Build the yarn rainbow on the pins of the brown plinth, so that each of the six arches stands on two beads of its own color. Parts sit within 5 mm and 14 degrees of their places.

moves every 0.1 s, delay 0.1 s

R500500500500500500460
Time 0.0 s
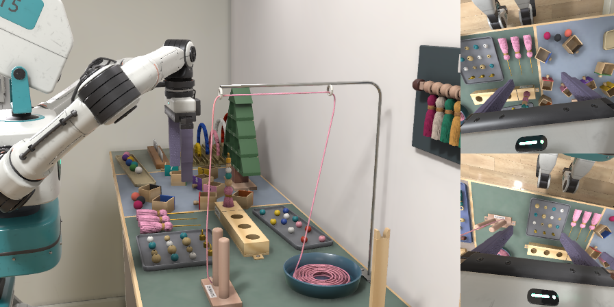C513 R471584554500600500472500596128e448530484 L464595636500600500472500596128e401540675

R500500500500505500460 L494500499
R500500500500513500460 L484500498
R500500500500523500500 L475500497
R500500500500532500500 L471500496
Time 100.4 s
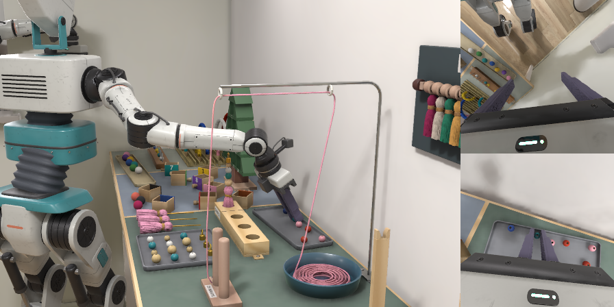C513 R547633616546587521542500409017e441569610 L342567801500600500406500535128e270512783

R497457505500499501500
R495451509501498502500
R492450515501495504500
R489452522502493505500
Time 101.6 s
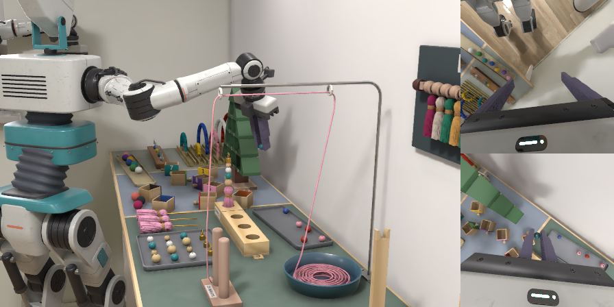C513 R522590652516591538572516432017e442551607 L342567801500600500406500535128e270512783

R462504543504486505500
R461506542504486504500e499509500
R462508542504487503500e498513500
R462509542504487502500e498511500
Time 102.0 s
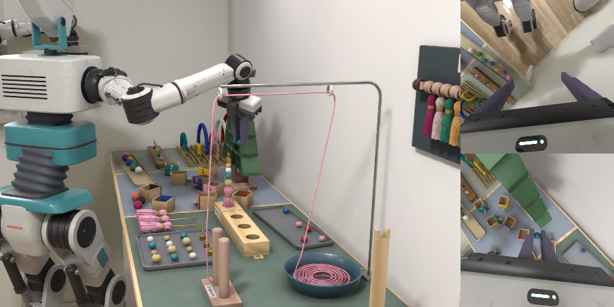C513 R505592670502590544583523449017e441553607 L342567801500600500406500535128e270513783

R462511542504487502500e500509501
R463512542504488502500e502510502
R464512542504489502500e506508504
R465512542504489501500e508507505
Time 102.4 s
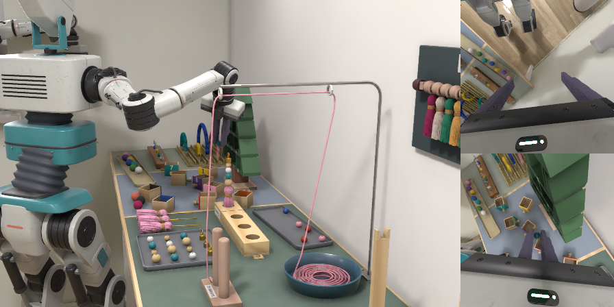C513 R489597689491587548590527467017e441558607 L342567801500600500406500535128e270512783

R465512542504489501500e511504506
R466512542504489501500e514504508
R467512543504490500500e517503510
R468511544504490499500e522501514
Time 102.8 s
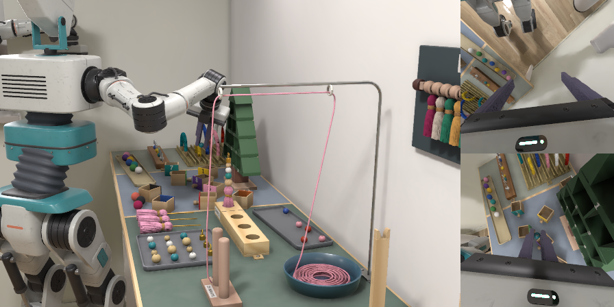C513 R473602707482585550594530484017e446560610 L342567801500600500406500535128e270512783

R468510544504491500500e525499516
R469508545504491500500e529497520
R471507546504492499500e533493527
R472506547504492498500e535492532
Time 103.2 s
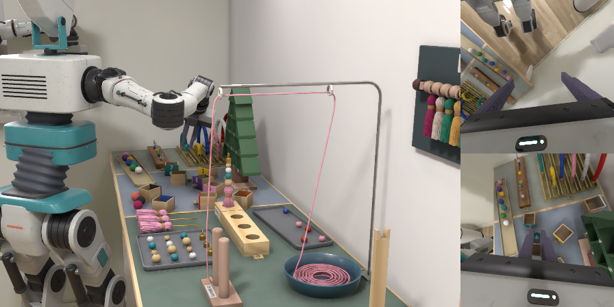C513 R459607727475582551596529499017e457559618 L342567801500600500406500535128e270512783

R473504548504492497500
R475502549503493497500
R476501549503494497500
R477500550503494497500
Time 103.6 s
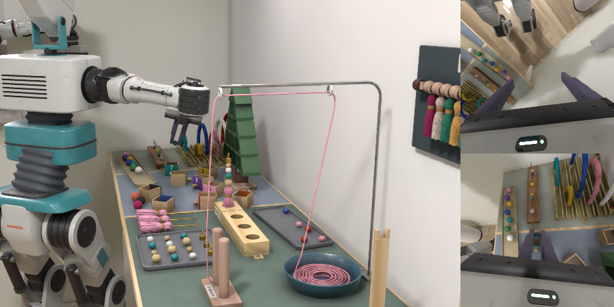C513 R447608748472581552596526511017e474554636 L342567801500600500406500535128e270512783

R479498551502495496500
R480497551502496495500
R481497552502496495500
R482498552501497494500e504484568
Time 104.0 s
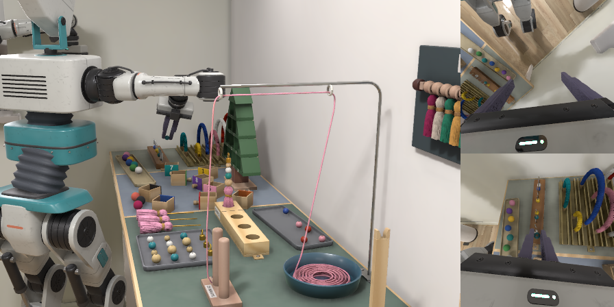C513 R436608773473582551596518521017e486546670 L342567801500600500406500535128e270512783

R482500552501498494500e498485566
R483503552501498493500e491487565
R483508551500498493500
R484513550499499493500
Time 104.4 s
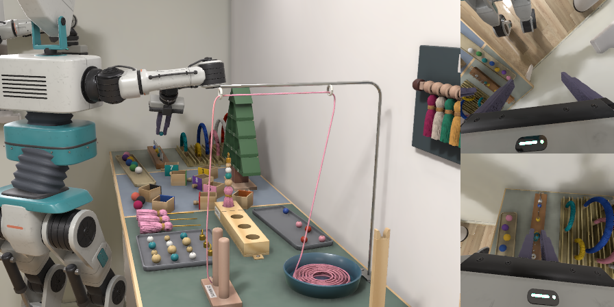C513 R429609792478584550596510524017e484541692 L342567801500600500406500535128e270512783

R485519546499500493500
R487521540500500494500
R491518529501500496500
R495513518501500497500
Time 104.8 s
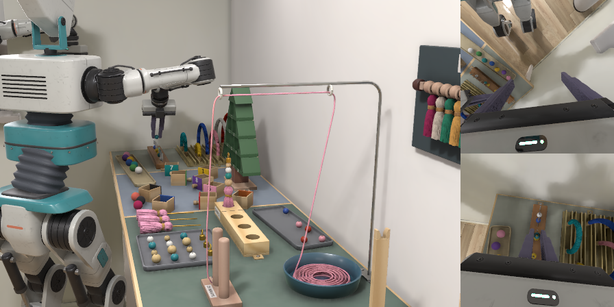C513 R422617810486587548597502525017e475541716 L342567801500600500406500535128e270512783

R499506508
hold
R501500500
hold
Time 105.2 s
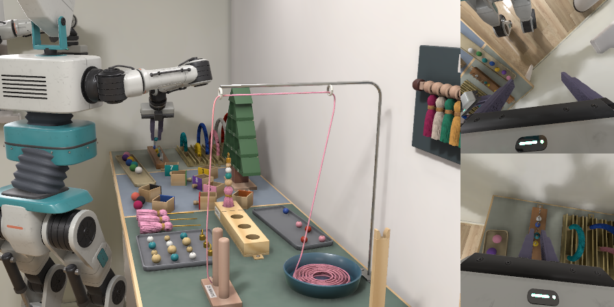C513 R421619814487586549597500525017e472542721 L342567801500600500406500535128e270512783

hold
R501504501
R501508501
R500510500
R500510500
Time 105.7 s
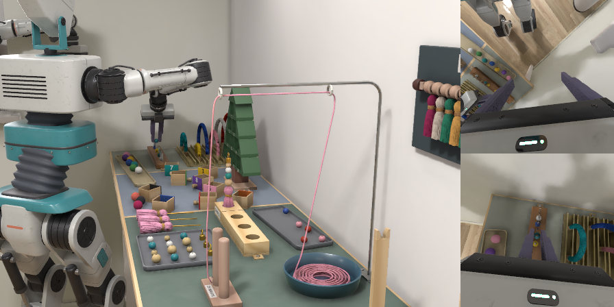C513 R422622814487586549597500525017e472544722 L342567801500600500406500535128e270512783

R500514500
R500518500e498505503
R500516500
R500511500500500500510
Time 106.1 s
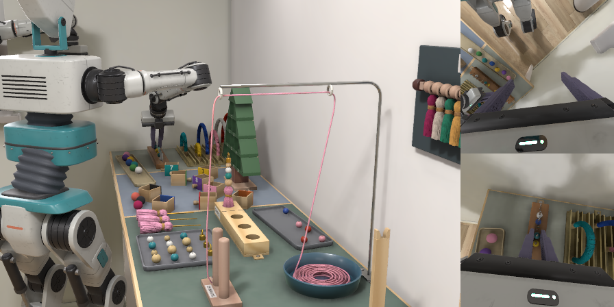C513 R422628814487586549597500525017e471546723 L342567801500600500406500535128e270513783

R500506500
hold
hold
hold
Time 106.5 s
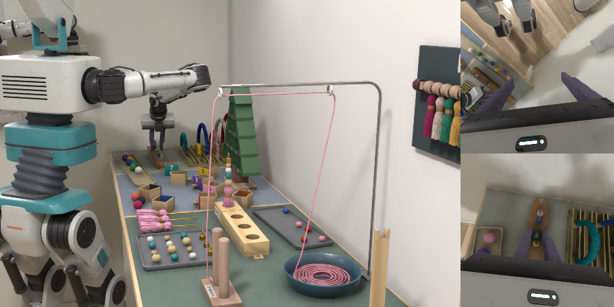C513 R422630814487587548597500525027e471547723 L342567801500600500406500535128e270513783

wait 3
R500486500
R501472499500501500500
R504466492499502500500
R509468483498503501500
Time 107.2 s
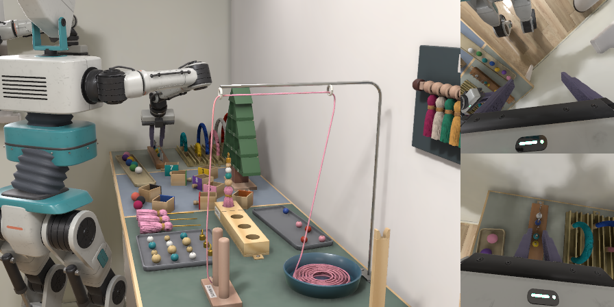C513 R422623813488586549597500524027e472543721 L342567801500600500406500535128e270513783

R517470470497505502500
R522473458497507502500e520485459
R524476452497508502500e519488454
R525480450496509502500e517494451
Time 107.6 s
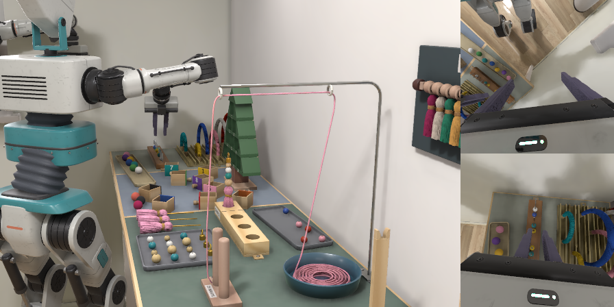C513 R428611801489588547598503517027e478538709 L342567801500600500406500535128e270513783

R525484449495509503500e514499449
R525486448496509503500
R526487448496509503500
R526488448496509503500
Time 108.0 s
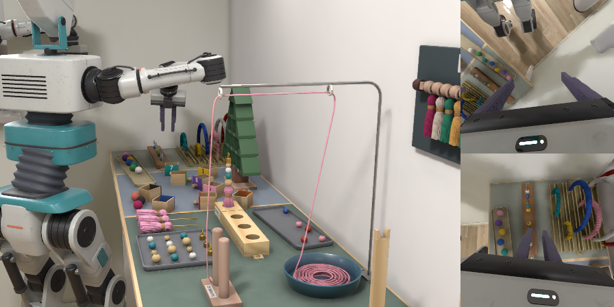C513 R439603779492589544600507504027e485537686 L342567801500600500406500535128e270512783

R526490448496509503500
R527491447496509502500
R527492447496509502500
R527493447496509503500
